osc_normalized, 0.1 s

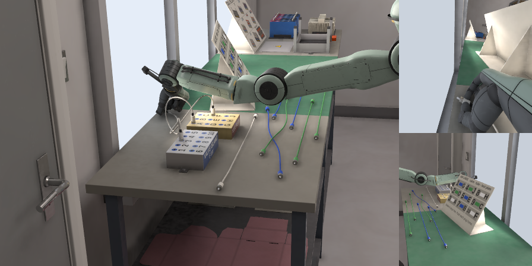R 888 -273 7, 45 -14 -88, -29 -96 0, 0, tips 22 42 128, 24 69 130, 8 54 76, -13 51 67. Base. Camera 274 1637 673, 23 -91 -35, -97 -23 -4

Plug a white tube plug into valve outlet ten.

[0.002, -0.001, -0.026, 0.000, 0.000, 0.000, 1.00, 0.000, 0.000, 0.000, 0.000, 0.000, 0.000, 0.000, 0.000, 0.000, 0.000, 0.000, 0.000, 0.000, 0.000, 0.000]
